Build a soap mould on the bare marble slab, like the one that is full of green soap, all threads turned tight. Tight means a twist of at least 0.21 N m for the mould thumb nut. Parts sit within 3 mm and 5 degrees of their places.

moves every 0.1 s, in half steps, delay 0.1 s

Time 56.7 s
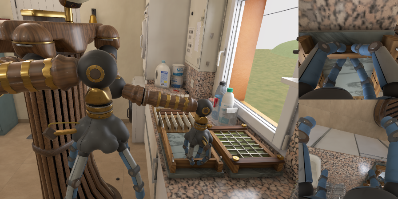C520 R476591355500600500545500589196t500390679i609500679m500609679r391500679e372533355 L566653457498600499435498424029t500525679i523502678m499476678r477499678e464564467

Lt500505500r495501500
Lt500502500r497501500
hold
L500496502t500499500
L500492502
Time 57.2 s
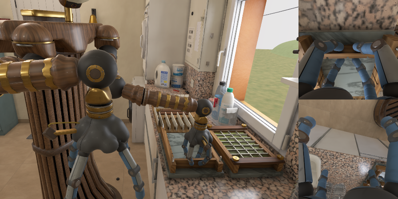C520 R476591355500600500545500589196t500390679i609500679m500609679r391500679e372533355 L566653457498600499435498424039t500530679i530500678m500471679r471500678e464564467

L499472504
L498450511
L498448544e499474496
L498462582e502478498
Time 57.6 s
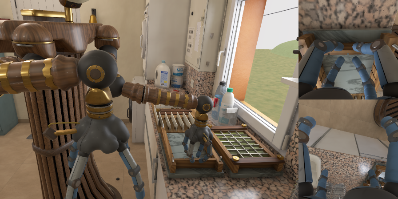C520 R476591355500600500545500589196t500390679i609500679m500609679r391500679e372533355 L566648458499600499435498424038t500529679i530500679m500471679r471500679e464561466

L498480609e511492502
L500490619e515502505
L499496621e522508507
L499498621e527508508
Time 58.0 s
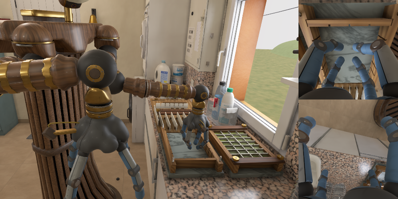C520 R476591355500600500545500589196t500390679i609500679m500609679r391500679e372533355 L566642479499600498435498424038t500529679i530500679m500471679r471500679e464558466

L499498621e533510511
L499496621e538512514
L499496621e545508516
L499498621
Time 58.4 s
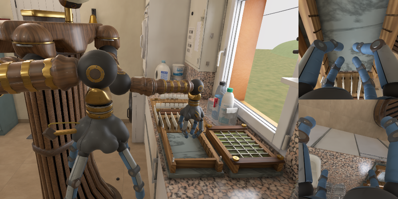C520 R476591355500600500545500589196t500390679i609500679m500609679r391500679e372533355 L566642505499600498435498424038t500529679i530500679m500471679r471500679e471560468

L499498621
L499498621e555510524
L499498621502492500500
L499496619504482499500
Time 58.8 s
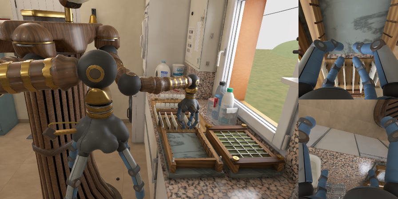C520 R476591355500600500545500589196t500390679i609500679m500609679r391500679e372533355 L566641531499600498435498424038t500529679i530500679m500471679r471500679e483561473

L498496617507458503500
L498496615509432504500e565502541
L500498615511416504500e565496543
L499498613512410506500e569500550
